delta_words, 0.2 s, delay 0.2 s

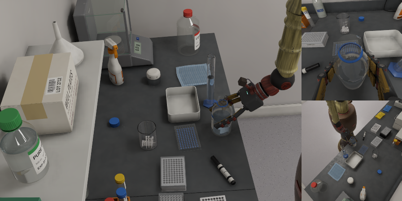R 167 1050 1065, -80 61 -1, -1 0 100, 71. Camera 1132, -5 66 75, 100 8 0

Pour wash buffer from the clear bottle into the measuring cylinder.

R right 1 down 11 near 1 tipaway 0 close 9
